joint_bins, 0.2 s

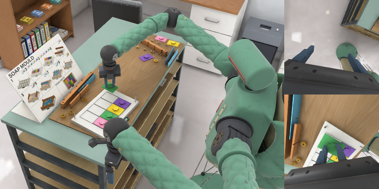R joints 100 35 -95 105 -82 89 -50, 739 -61 111, 0 -1 -100, -86 -50 0, 27. L joints 24 116 -8 128 119 -88 31, 467 510 263, 0 0 -100, 0 -100 0, 110. Torso joints 515. Base. Camera 202 1159 1289, 20 -70 -68, -95 -32 5

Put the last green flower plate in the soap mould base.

122 126 126 129 122 122 127 1 128 128 129 128 128 128 128 255 128 128 128 128
